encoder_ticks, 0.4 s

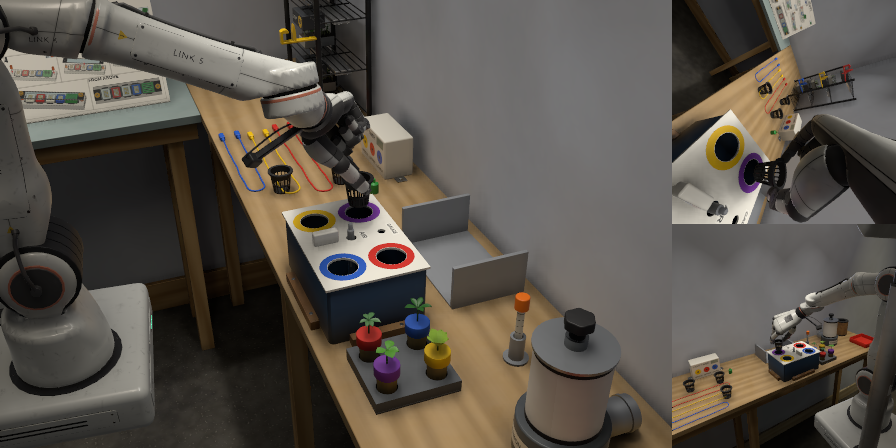R joints -2 -7 122 -110 -53 59, 573 151 190, 57 1 -82, -1 100 0, 29, tips 22 32 176, 22 101 178, 9 64 90, -14 60 80, -31 60 72. Torso joints 470. Base. Camera 303 -970 800, 17 83 -52, 97 -22 -3
2023,1973,3433,798,1447,2720,29,22,32,176,22,101,178,9,64,90,-14,60,80,-31,60,72,470,0,0,2048

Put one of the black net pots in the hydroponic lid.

2023,1992,3457,827,1474,2661,14,22,41,175,22,93,176,9,64,90,-14,60,80,-31,60,72,470,0,0,2048
